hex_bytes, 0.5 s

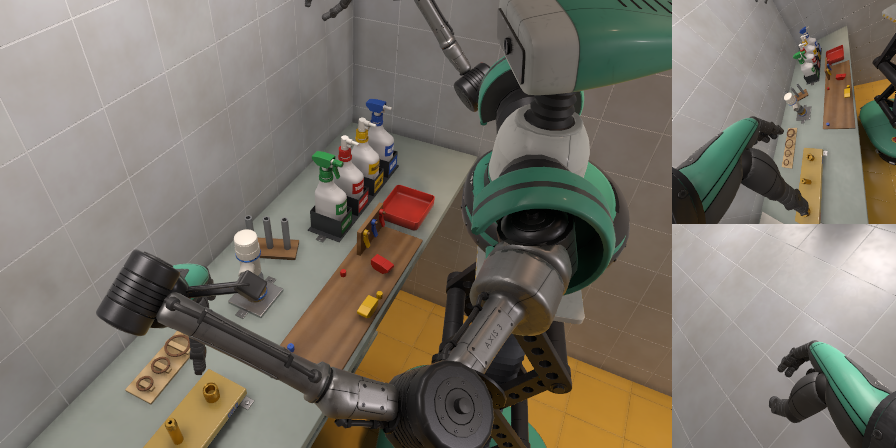R -50 449 1275, -68 73 2, -73 -68 -7, 38, tips 15 20 125, 23 74 126, 6 74 126, -10 40 66, -21 39 60. L -187 564 419, 0 100 0, 11 0 -99, 96, tips 15 12 123, 21 -106 124, 4 -106 125, -13 -107 122, -28 -104 102. Base. Camera 1823, -1 67 74, 100 2 0

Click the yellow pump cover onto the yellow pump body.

8323A5A8F6827F67C8996800800800800800800800800800800800800800800800800800800800800800000800800800800800800800800800800800800800800800800800800
